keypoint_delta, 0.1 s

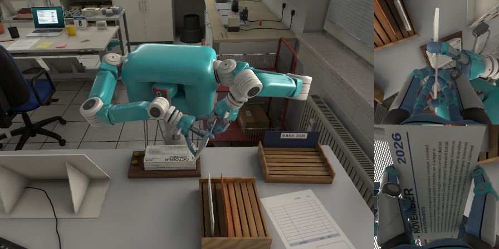R 63 633 817, 85 46 -26, -10 62 78, 126, tips 0 -83 116, 81 0 118, 0 80 118, -85 0 115. L 76 583 810, -48 87 13, -78 -35 -51, 8, tips 0 10 123, 11 0 124, 0 -11 123, -10 0 124. Base. Camera 1583, -1 57 82, 100 2 0

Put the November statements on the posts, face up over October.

R501501500499501500498501500t500508504i488498505m500489505r515499507 L502495499495497497504501503t500504499i503500499m500497499r496500499 B500500500
